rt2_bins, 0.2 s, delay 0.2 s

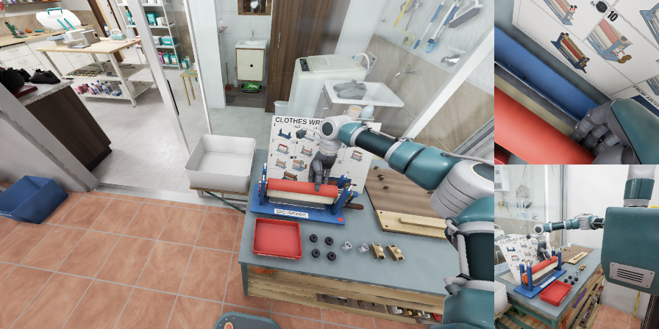R 545 -182 123, -76 1 -65, 65 -1 -76, 37, tips 15 21 124, 22 73 125, 4 73 125, -13 73 122, -28 69 110. Base. Camera 135 8 636, 69 10 -72, 14 -99 0

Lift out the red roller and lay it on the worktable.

0 128 128 148 128 128 128 197 128 128 128 128 128 128 128 128 128 128 128 128 128 128 128 128 128 128
